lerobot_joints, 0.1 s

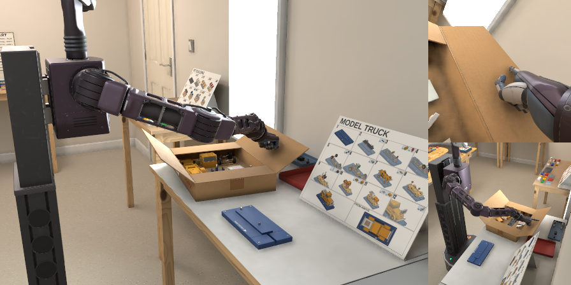R joints 68 20 -79 58 52 -32 24, 692 -42 85, 23 10 -97, 88 40 25, 0, tips 34 70 72, 23 125 75, 5 34 54, -8 32 49, -18 32 46. Torso joints 681. Base. Camera -109 -1347 575, 39 88 -28, 91 -41 -1
{"j1.pos": 67.6, "j2.pos": 20.1, "j3.pos": -78.9, "j4.pos": 57.5, "j5.pos": 51.9, "j6.pos": -32.1, "j7.pos": 23.9, "grip.pos": 0, "thumb_x.pos": 34.4, "thumb_y.pos": 69.6, "thumb_z.pos": 71.7, "index_x.pos": 23.5, "index_y.pos": 125.3, "index_z.pos": 75.0, "middle_x.pos": 4.7, "middle_y.pos": 33.6, "middle_z.pos": 53.8, "ring_x.pos": -8.0, "ring_y.pos": 32.1, "ring_z.pos": 49.1, "little_x.pos": -17.7, "little_y.pos": 31.8, "little_z.pos": 45.8, "t1.pos": 681.0, "forward.pos": 0.0, "left.pos": 0.0, "turn_left.pos": 0.0}

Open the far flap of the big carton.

{"j1.pos": 66.4, "j2.pos": 16.1, "j3.pos": -78.9, "j4.pos": 49.0, "j5.pos": 53.7, "j6.pos": -28.4, "j7.pos": 20.7, "grip.pos": 0, "thumb_x.pos": 34.7, "thumb_y.pos": 69.6, "thumb_z.pos": 71.5, "index_x.pos": 23.2, "index_y.pos": 128.5, "index_z.pos": 69.7, "middle_x.pos": 4.7, "middle_y.pos": 34.0, "middle_z.pos": 53.2, "ring_x.pos": -8.1, "ring_y.pos": 32.0, "ring_z.pos": 49.1, "little_x.pos": -18.2, "little_y.pos": 32.1, "little_z.pos": 45.7, "t1.pos": 681.0, "forward.pos": 0.0, "left.pos": 0.0, "turn_left.pos": 0.0}
